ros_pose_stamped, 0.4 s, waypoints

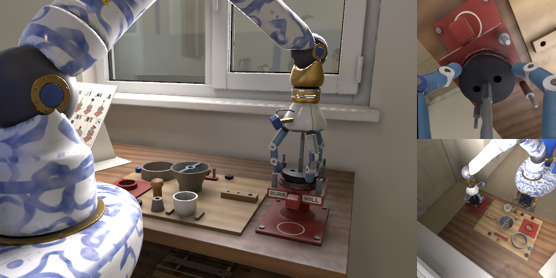R 503 -270 114, 0 0 -100, 85 53 0, 77, tips 0 -46 146, 40 23 147, -40 24 146. Camera -244 -387 352, 89 41 -23, 42 -91 0
pose: {position: {x: 0.5032, y: -0.2696, z: 0.1140}, orientation: {x: -0.486, y: -0.874, z: 0.000, w: 0.001}}
gripper: {position: 0.0768}
thumb: {thumb_x: 0.0000, thumb_y: -0.0460, thumb_z: 0.1463}
index: {index_x: 0.0403, index_y: 0.0234, index_z: 0.1468}
middle: {middle_x: -0.0402, middle_y: 0.0235, middle_z: 0.1465}

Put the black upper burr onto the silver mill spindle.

pose: {position: {x: 0.5030, y: -0.2695, z: 0.1149}, orientation: {x: -0.486, y: -0.874, z: 0.001, w: 0.002}}
gripper: {position: 0.0862}
thumb: {thumb_x: 0.0000, thumb_y: -0.0511, thumb_z: 0.1462}
index: {index_x: 0.0445, index_y: 0.0256, index_z: 0.1467}
middle: {middle_x: -0.0447, middle_y: 0.0260, middle_z: 0.1463}
